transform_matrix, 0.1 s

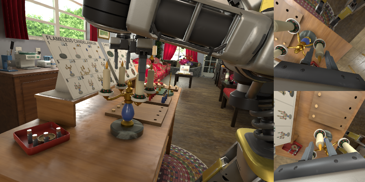R 506 -83 271, 0 0 -100, -82 -57 0, 38. L 366 47 259, 0 0 -100, -41 91 0, 38. Base. Camera 185 566 340, 34 -91 -24, -93 -36 7
right matrix: 0.569 -0.822 -0.002 0.506 -0.822 -0.569 0.001 -0.083 -0.002 0.001 -1.000 0.271; gripper: 0.038
left matrix: -0.912 -0.409 0.001 0.366 -0.409 0.912 -0.001 0.047 -0.001 -0.002 -1.000 0.259; gripper: 0.038
base: 0.000 0.000 0.000

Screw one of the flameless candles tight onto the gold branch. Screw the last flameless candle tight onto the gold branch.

right matrix: 0.570 -0.822 -0.004 0.506 -0.822 -0.570 0.001 -0.083 -0.003 0.003 -1.000 0.310
left matrix: -0.912 -0.410 0.001 0.365 -0.410 0.912 -0.001 0.048 -0.001 -0.001 -1.000 0.298
